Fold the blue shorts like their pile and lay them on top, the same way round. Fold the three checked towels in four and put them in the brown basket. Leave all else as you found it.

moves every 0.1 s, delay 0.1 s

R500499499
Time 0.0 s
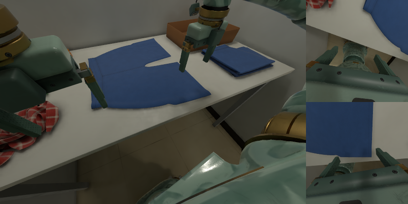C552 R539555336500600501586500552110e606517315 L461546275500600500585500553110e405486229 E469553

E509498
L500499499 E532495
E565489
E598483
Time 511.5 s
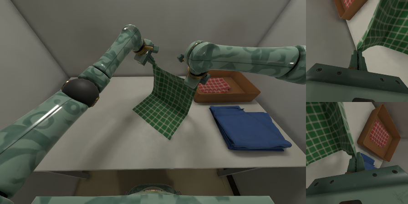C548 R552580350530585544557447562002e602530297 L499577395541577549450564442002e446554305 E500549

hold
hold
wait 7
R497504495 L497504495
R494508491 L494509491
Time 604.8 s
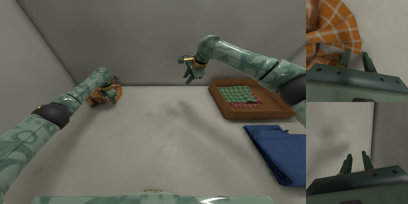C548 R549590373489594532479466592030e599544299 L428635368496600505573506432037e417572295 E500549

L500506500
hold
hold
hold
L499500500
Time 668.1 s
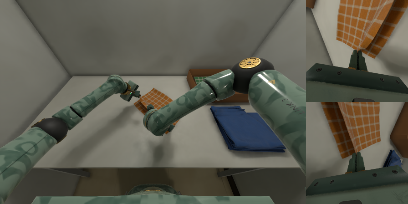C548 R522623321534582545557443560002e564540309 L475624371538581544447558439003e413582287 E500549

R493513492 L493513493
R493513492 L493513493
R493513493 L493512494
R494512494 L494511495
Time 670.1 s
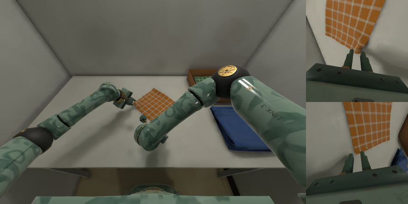C548 R514627311532583546555444562022e553545308 L466627360535583543448555435022e403584279 E500549

R500480495497495503500 L499480487496493503500
R499483497497493503500 L500483487496492502500
R501488499497491502500 L502487487496491501500
R503490502496488502500e524501499 L504490487496491501500
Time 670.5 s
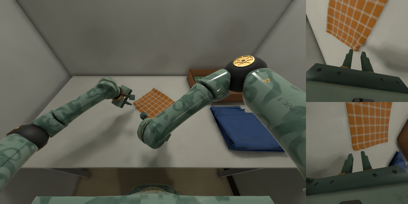C548 R514620309524586545552450569025e559539309 L466620355527587542454550427025e401581281 E500549

R505491504496486502500e530503498 L505492487495490501500
R508492505496486501503e532503497 L508492488495490500503
R511493506496485501500 L510492488495489500500
R513492508496484502505 L512492488495489500500
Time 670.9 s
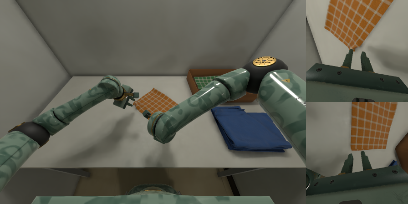C548 R517616311514589543538455581028e571539308 L469616350521589540466545417028e402580282 E500549

R517493510495484502500 L514493488495488500500
R519493512495483501500 L516492488495488500500
R520493513495482501500 L517493488494488500500
R521494514495482502500 L518494488494487500500
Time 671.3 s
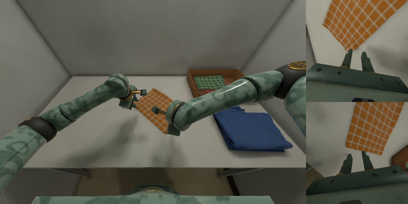C548 R524613316502593538517462591030e589540304 L475613345514592536481538410028e407578287 E500549

R522495515495482502500 L520495488494486500503
R523496516496482501503 L521496488494486500500
R522496515495481501500 L520497487494487500500
R520497515495480502503 L520497487494486500500
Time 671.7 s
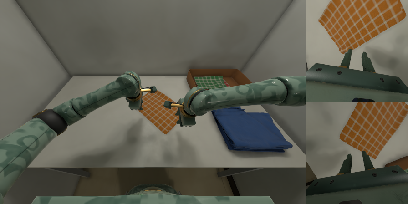C548 R534611322491595530493470595033e606541295 L484611340508595530500530405031e415576292 E500549

R516498514496481501500 L519498487495486500500
R514499513496481500500 L518499487495487500500e519497507
R512500512497480499500 L517500487495488499500
R512501512499480498500 L517502487496488499500
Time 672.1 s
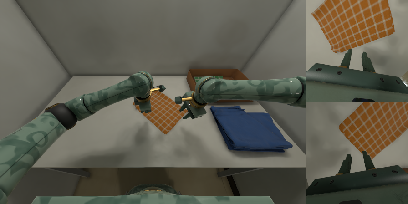C548 R541611329483597519466476591034e614541289 L492611335503597524519523405031e423573296 E500549

R511502512500481497500 L517502487497489499500
R511503513500481497503 L517503487497489499503
R510504512500482497500 L516504487497489498500
R509505512500482497500 L516504487497490498500
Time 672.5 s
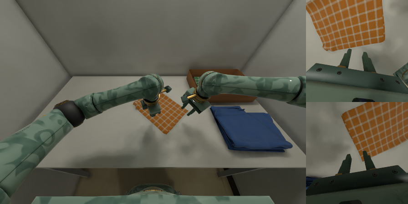C548 R545612334482598513441479578037e614542289 L499612329500598520536518408034e430572299 E500549

R508505511500483498500 L515505488497490499500
R508505511500484498500 L515506489497490499500
R508506511500484498500 L515506490498491499500
R507507511500484497500 L514506490498491499500
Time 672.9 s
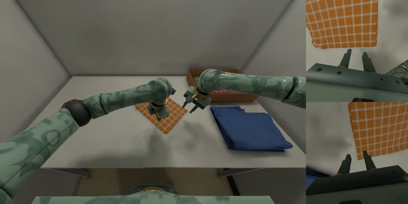C548 R549614339483598508423482561037e613544290 L506615325500599516549514414034e436572299 E500549

R506507511500485497500 L513506490497491499500
R506507510500486498500 L513507490497492499500
R505507509500487498500 L513507491498492499500e512506497
R505507509500488498500 L512507491498492499500
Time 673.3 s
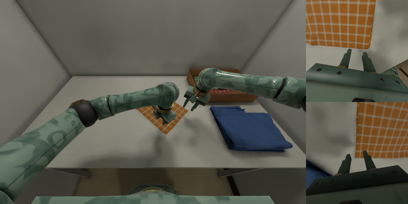C548 R552618344485599504411485543037e610547292 L512618321499599512560510421034e442572299 E500549

R504507509500488498500 L511507492498493499500
R504507508500488499503 L511507492498493499500
R503507508500489499500 L511507492499493499500
R503507508500489498500 L511507492499494499500
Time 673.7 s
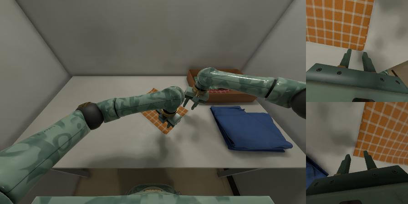C548 R554621347487599500404487526040e607549294 L517621318499600509569507428034e446574298 E500549

R503508508500490498500 L510508493498494499500
R502507507500491498500 L509508494498494499500
R501504505500494499500 L506504495
L502501498500499500500
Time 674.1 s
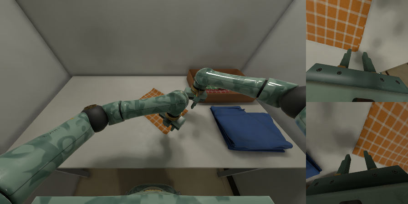C548 R554624351490599498401490512040e603551296 L521624315499600507575505434034e450576297 E500549

L500499499
hold
R501501500 L499500500
R503506502500500499500 L497506500
R505511504500500499497 L495511500
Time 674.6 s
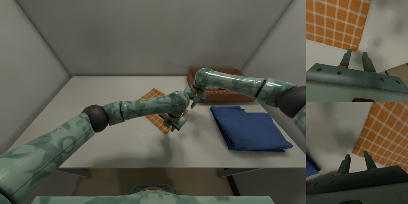C548 R555624351490599498401490511040e602552296 L521624315499600507575505434034e451576297 E500549

R505513504501500498500 L494514500
R505513504e496503502 L495514500
R503513502501500499500 L497514500500500500500
R502513501501500499500 L499514499
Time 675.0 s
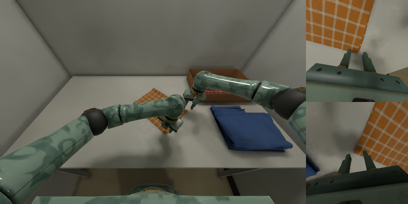C548 R557630353492600499401492511037e601554297 L519630315499600507575505434034e449579295 E500549

R501513500 L499515499
R500512500 L500513500499500501500
R500507500 L500508500
hold
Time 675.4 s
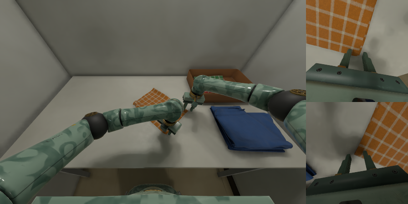C548 R557635353493600499401493511037e599557297 L519636315499600506575505434034e449582293 E500549

hold
hold
R500500499 L500500500
R500502500 L500502500
R499503500 L500502499
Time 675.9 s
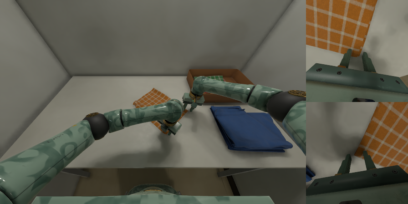C548 R557636353493600499401493511037e599557297 L519637315498600506575505434034e450582293 E500549

R499502499 L500502499
R499503499 L500502500
L500503500
R499502499 L500503500
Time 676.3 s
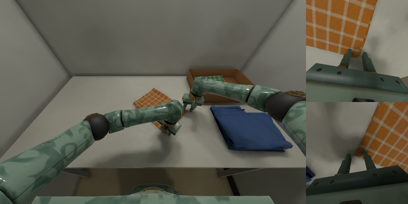C548 R557637354493600500401493511037e599558297 L519638315498600506575505434034e450583293 E500549

L499504500
R499502499499500500496 L499503500500500500496
R498503499 L499503501
R497502500500499501496 L498502501500499499494
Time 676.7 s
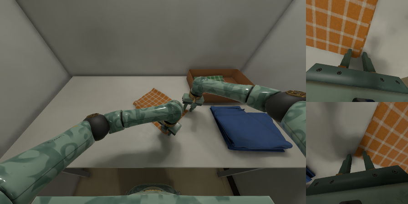C548 R557637354494600499401494511034e598558297 L519638315498600506575506434030e450583293 E500549

R496502500 L498502501
R495502500500500501496 L498502502500500500497
R495502500 L497503502
R496502500500500501496 L497502502500500500496
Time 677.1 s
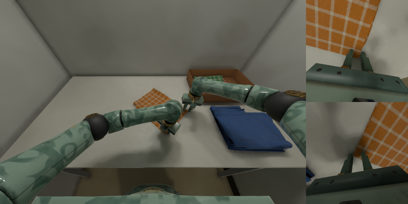C548 R556637354494600500401494511027e598558298 L518638316498600507575506434024e449583293 E500549

R496502500
R497502500500500501496 L498503502499500500496
R496502500
R498502500499500500497 L497502502500500500496
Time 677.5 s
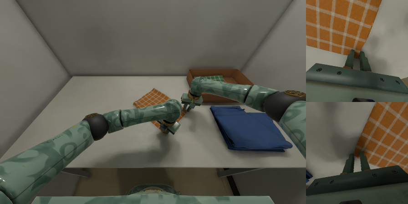C548 R555637354493600500401493511019e597558298 L518638316499600506575505434017e449583293 E500549

R497502500
R498502500500499500496 L497503502500500500496
R498502500 L497503502
R498502500500500500497 L497502502500500500497
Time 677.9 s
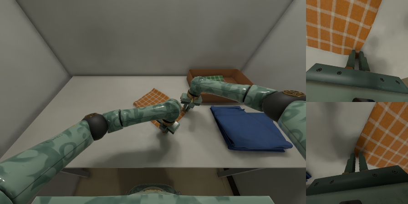C548 R554637354493600499401493511012e597558298 L517638317499600506575505434012e449583293 E500549

R497502501 L497502502
R498502501500500499497 L496503501500500500497
R498503500 L497503501
R500503500 L496504501
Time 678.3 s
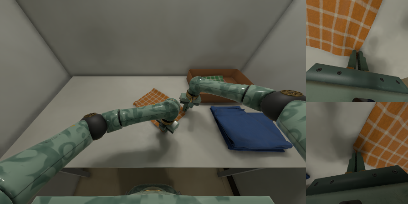C548 R553637354493600499401493511003e596558299 L517638317500600507575505434007e448583293 E500549

R499502500 L496503501
hold
R500503501 L497503501
hold
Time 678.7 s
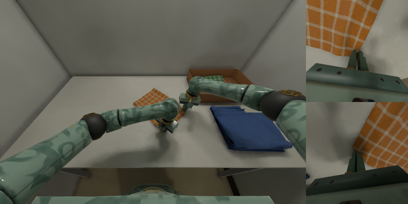C548 R552637354493600499401493511003e595558299 L516638318500600507575505434007e447583293 E500549

hold
hold
R501502500
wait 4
L498503500499499501500
L498502499
R501501501 L499501499
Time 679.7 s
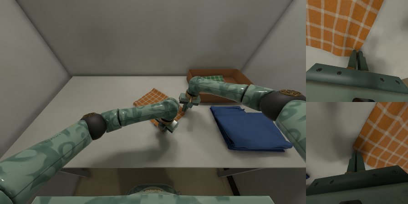C548 R552637354493600499401493511003e595558299 L516638318499600506575505434007e447582293 E500549

R501500500 L499501499500499502500
L498500499
R501499501500501500500 L498499499499500501490
R500495501499502501500 L498496500
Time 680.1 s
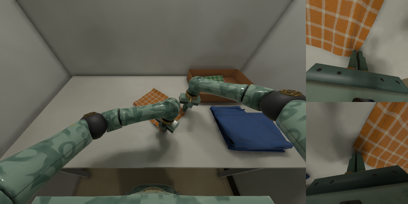C548 R552637354493600499401493511003e595558299 L516637318498600507575506435005e448582293 E500549

R499492501498504501500 L497493501
R499489502498506501500 L496490502
R497487502497507501500 L496487502
R496486503496509501500 L495486503
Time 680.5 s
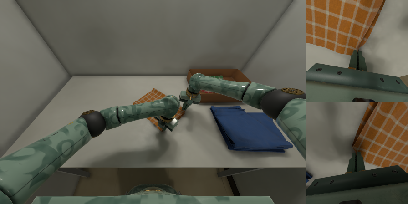C548 R552633354491600497402492518003e595557299 L515634318498600506575505435002e447580294 E500549

R495485504496510501500 L495486504
R495486505497510501500 L494486504
R495487505497510501500 L494488504
R495488505497509501500 L495490504
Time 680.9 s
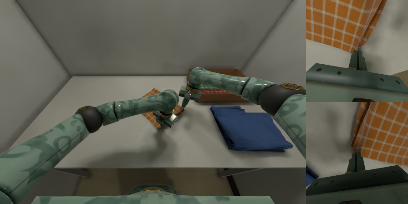C548 R549627356488599493406491532003e593554301 L513628320498600506575505435002e445577297 E500549

R495490505498507501500 L496492504
R497495502499504500500 L497495501
hold
hold
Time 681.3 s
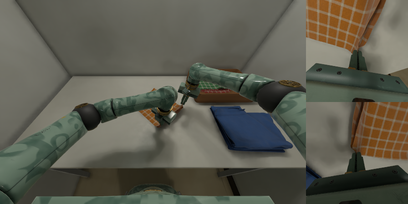C548 R548624357487599491409491541003e591553302 L511625321498600506575505435002e443575298 E500549

L500500500
hold
hold
R500500500
hold
R500500500
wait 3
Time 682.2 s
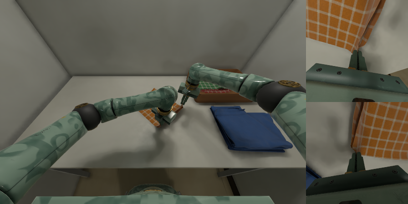C548 R548624358487599491409491541003e590553302 L511625322498600506575505435002e443575298 E500549

R496491504500504501500 L496491502501500501500
R492482508499509502500 L493482505502501502500
R490477510499511502500 L491478507502501502500
R489477509499512502500 L491477507502501502500
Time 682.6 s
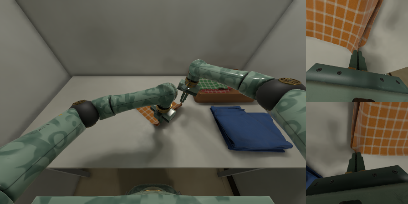C548 R546620360484598491413490548003e589551303 L509620323496600508575508434002e442572299 E500549

R488476510499513503500 L491476507503501502500
R488475510499513503500 L490475508503502502500e493485506
R488474511499512503500e492485504 L488474510503502502500e493484505
R487472511500511503500 L487472511503501502500e492480506
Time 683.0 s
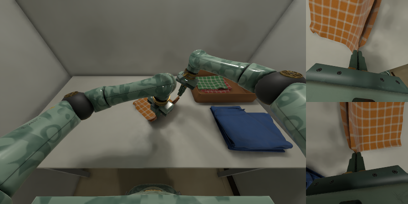C548 R541609364478597493424488564003e586547304 L505610327494599511573512433002e439565302 E500549

R485470513501509504500 L485470511503502503500e491477506
R484469514502506504500 L482469512503502504500
R483467515503504503500 L480468514503502504500
R482466515503503504500 L478466515503502504500
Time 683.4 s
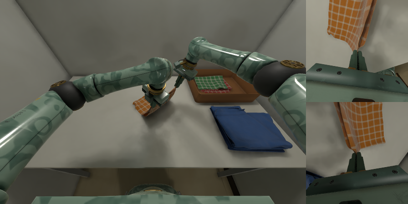C548 R534597370473596497433483572003e582541306 L498598332490598516571518432002e435556305 E500549

R483465514503503504500 L479465516504502504500
R486464513504504504500 L482464517504503504500e492476502
R491462509504506503500 L488462518504504504500e496477501
R497461505504507503500 L493461518504506504500e502476501
